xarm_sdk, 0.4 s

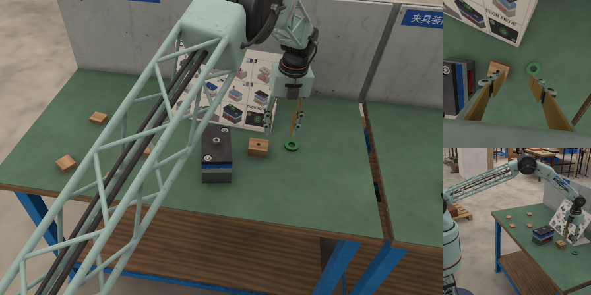R 949 -347 112, -2 1 -100, 19 -98 -2, 74. Base. Camera 11 -265 943, 69 9 -71, 15 -99 2
arm.set_servo_cartesian([948.6, -347.1, 112.2, -178.9, 1.0, 11.0])
arm.set_gripper_position(357)
base.move(0.0, 0.0, 0.0)

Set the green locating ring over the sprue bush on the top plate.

arm.set_servo_cartesian([975.9, -398.0, 72.2, -179.9, 0.2, 11.0])
base.move(0.0, -0.1, 0.0)
